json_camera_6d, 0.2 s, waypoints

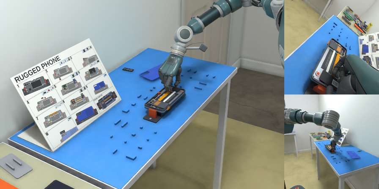R 124 -21 1539, 3 87 49, -57 42 -71, 16, tips 17 25 107, 18 68 108, 7 43 70, -10 41 60, -22 39 55. Base. Camera 799, -3 -86 -50
{"arm": {"position": [0.124, -0.021, 1.539], "rotation": [0.823, 0.260, -0.505, -0.567, 0.418, -0.709], "gripper": 0.016, "thumb": [0.017, 0.025, 0.107], "index": [0.018, 0.068, 0.108], "middle": [0.007, 0.043, 0.070], "ring": [-0.010, 0.041, 0.060], "little": [-0.022, 0.039, 0.055]}, "base": [0.000, 0.000, 0.000]}

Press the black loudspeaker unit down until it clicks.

{"arm": {"position": [0.124, -0.030, 1.534], "rotation": [0.819, 0.265, -0.509, -0.573, 0.417, -0.705], "gripper": 0.016, "thumb": [0.017, 0.025, 0.107], "index": [0.018, 0.068, 0.108], "middle": [0.007, 0.043, 0.073], "ring": [-0.010, 0.039, 0.064], "little": [-0.022, 0.039, 0.057]}, "base": [0.000, 0.000, 0.000]}
